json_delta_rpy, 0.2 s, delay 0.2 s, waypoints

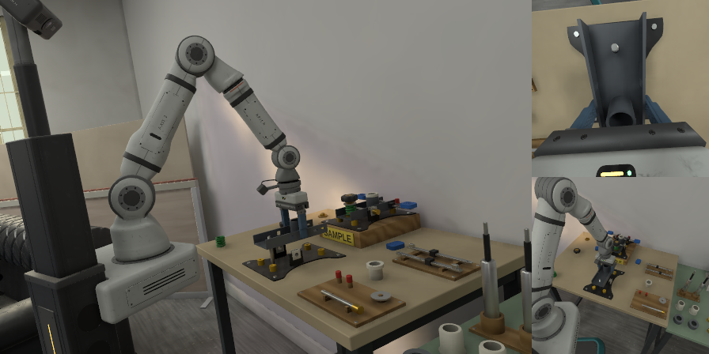R 410 -255 84, 0 0 -100, 38 92 0, 78. Base. Camera -552 -961 417, 77 63 -13, 61 -78 -14

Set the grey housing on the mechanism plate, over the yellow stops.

{"arm": {"position": {"x": 0.1, "y": 0.1, "z": -23.5}, "rotation": {"roll": -0.3, "pitch": -0.3, "yaw": 0.0}, "grip": 0.62}}
